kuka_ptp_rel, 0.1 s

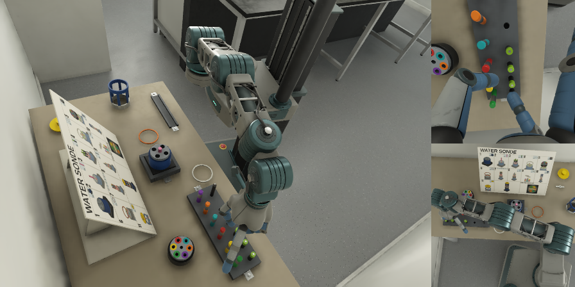R joints -9 -77 66 38 -1 77 -53, 255 565 122, -1 -1 -100, -78 63 0, 26, tips 0 -23 158, 124 0 138, 0 22 158, -124 0 138. Torso joints 589. Camera 525 795 819, -32 -57 -76, -94 31 16

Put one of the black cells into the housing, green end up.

PTP_REL {A1 -6.03, A2 5.69, A3 2.04, A4 -2.10, A5 -0.06, A6 0.06, A7 0.40}
GRIP(26.2)
